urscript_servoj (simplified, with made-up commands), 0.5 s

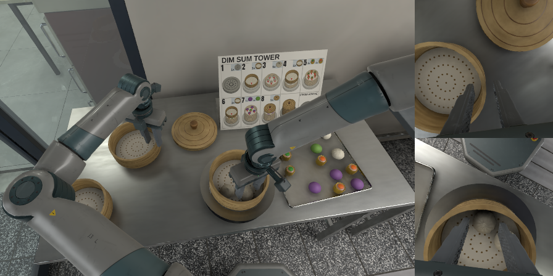R joints 131 -10 -118 109 -54 50 69, 405 137 113, 0 0 -100, -44 90 0, 53. L joints 96 63 -92 94 93 -93 13, 604 460 96, 0 0 -100, -31 -95 0, 34. Torso joints 580. Base. Camera 122 256 802, 57 1 -82, 0 -100 -1
right: servoj([2.2782, -0.1704, -2.0611, 1.9072, -0.9427, 0.8716, 1.2073])
right: rq_move(150)
left: servoj([1.6791, 1.0928, -1.6084, 1.6399, 1.6222, -1.6199, 0.2293])
left: rq_move(186)
set_torso([0.580])
set_base([0.000, 0.000, 0.0000])

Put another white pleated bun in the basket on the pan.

right: servoj([2.2769, 0.0238, -2.0139, 1.8241, -0.9063, 1.0835, 0.9355])
right: rq_move(142)
set_base([0.000, 0.000, 0.0001])
